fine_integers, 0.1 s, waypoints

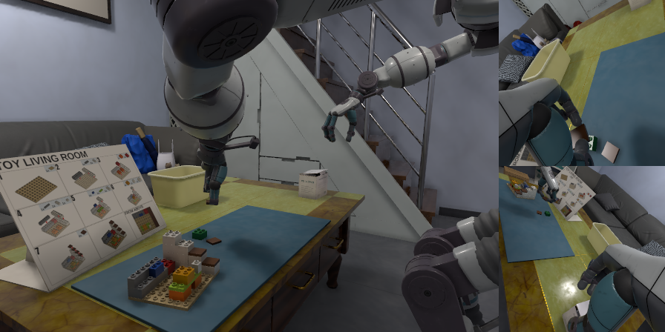R 543 -458 276, 0 0 -100, 70 71 0, 50, tips 22 23 153, 30 93 155, 6 93 154. L 681 192 120, 6 10 -99, -69 72 3, 13, tips 24 -34 133, 26 -80 135, 9 -56 79. Camera 105 865 369, 55 -82 -16, -83 -56 1
54259,-45824,27592,11924,29037,65,4990,2172,2271,15315,2982,9300,15479,587,9301,15441,68087,19205,11975,-11416,28306,1060,1349,2419,-3419,13345,2615,-8014,13521,870,-5602,7909

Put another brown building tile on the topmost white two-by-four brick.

54269,-45830,27623,11923,29036,42,5024,2170,2296,15314,2980,9324,15493,584,9283,15353,64925,27000,12048,-8336,29751,646,0,2441,-4118,13043,2718,-7320,13219,868,-5603,7896
